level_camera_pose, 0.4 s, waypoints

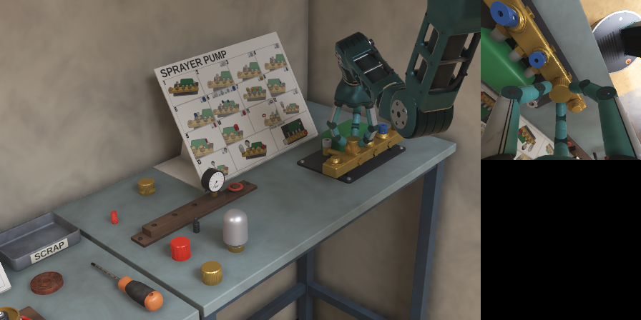R 245 618 1378, 0 100 0, -29 0 -96, 32, tips 0 -26 151, 21 12 151, -21 12 151. Base. Camera 707, -1 44 90, 100 3 0
R561655595500600500471500404032t500500500i500500500m500500500 B500500500

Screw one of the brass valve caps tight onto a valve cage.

R561655595500600500407500463018t500508497i488493495m511494495
